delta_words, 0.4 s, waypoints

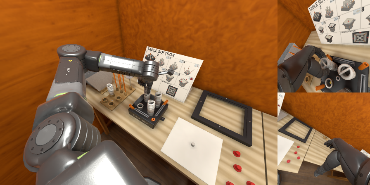R 455 182 -5, 0 100 0, 72 0 69, 96, tips 15 -12 123, 21 106 124, 4 106 125, -13 107 122, -28 104 102. L 42 443 490, 0 100 0, 14 0 -99, 38, tips 15 -19 124, 24 -72 125, 6 -72 125, -10 -40 66, -22 -39 59. Base. Head 46 42. Camera 1394, -2 69 72, 100 3 0

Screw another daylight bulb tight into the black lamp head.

R right 0 L down 1 cw 11 close 17t501487497i499506499m500505499r500500498l500500498 B500500500
